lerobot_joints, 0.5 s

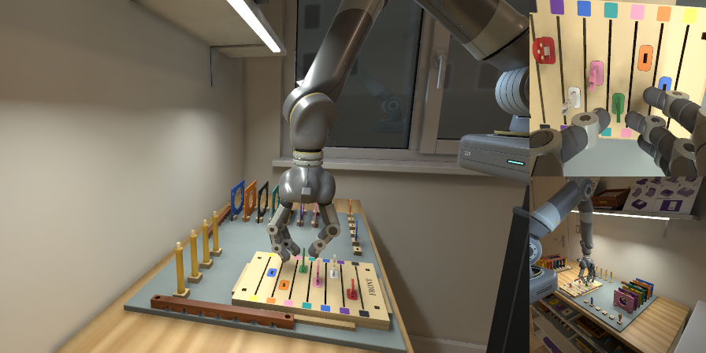R joints 15 42 24 114 -41 36 36, 548 44 86, 0 0 -100, 97 -23 0, 16, tips 0 -21 176, 30 37 178, 0 19 178, -30 37 178. Torso joints 834. Base. Camera 652 612 361, -3 -98 -21, -100 3 1
{"j1.pos": 15.4, "j2.pos": 42.0, "j3.pos": 24.3, "j4.pos": 113.7, "j5.pos": -41.4, "j6.pos": 35.8, "j7.pos": 35.9, "grip.pos": 10, "thumb_x.pos": 0.0, "thumb_y.pos": -20.8, "thumb_z.pos": 175.8, "index_x.pos": 30.3, "index_y.pos": 36.6, "index_z.pos": 178.4, "middle_x.pos": 0.0, "middle_y.pos": 18.5, "middle_z.pos": 178.1, "ring_x.pos": -30.3, "ring_y.pos": 36.6, "ring_z.pos": 178.4, "t1.pos": 833.7, "forward.pos": 0.0, "left.pos": 0.0, "turn_left.pos": 0.0}

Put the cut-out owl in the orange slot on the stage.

{"j1.pos": 20.4, "j2.pos": 36.4, "j3.pos": 26.4, "j4.pos": 118.5, "j5.pos": -39.2, "j6.pos": 36.7, "j7.pos": 31.4, "grip.pos": 10, "thumb_x.pos": 0.0, "thumb_y.pos": -20.4, "thumb_z.pos": 175.4, "index_x.pos": 30.3, "index_y.pos": 36.7, "index_z.pos": 178.4, "middle_x.pos": 0.0, "middle_y.pos": 18.4, "middle_z.pos": 178.1, "ring_x.pos": -30.3, "ring_y.pos": 36.7, "ring_z.pos": 178.4, "t1.pos": 833.6, "forward.pos": 0.0, "left.pos": 0.0, "turn_left.pos": 0.0}
